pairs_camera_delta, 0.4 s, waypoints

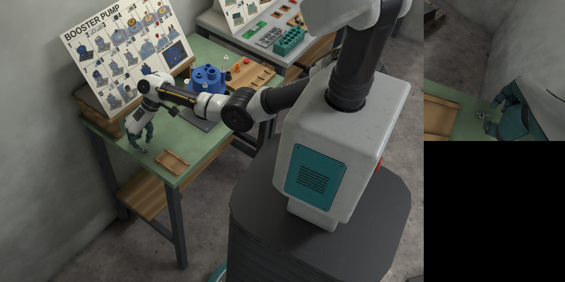R -234 6 1386, 0 64 77, -80 46 -38, 13, tips 15 27 125, 16 66 125, 6 44 74, -10 40 66, -21 39 60. Base. Camera 1898, 0 -63 -77

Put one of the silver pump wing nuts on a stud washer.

position x=-5 y=+12 z=+22 rotation rx=+0.5 ry=+0.1 rz=+0.1 grip=-1 thumb thumb_x=+0 thumb_y=+0 thumb_z=+0 index index_x=+0 index_y=-1 index_z=+0 middle middle_x=+0 middle_y=+0 middle_z=+0 ring ring_x=+0 ring_y=+0 ring_z=+0 little little_x=+0 little_y=+0 little_z=+0 | base forward=+0 left=+0 turn_left=+0.0
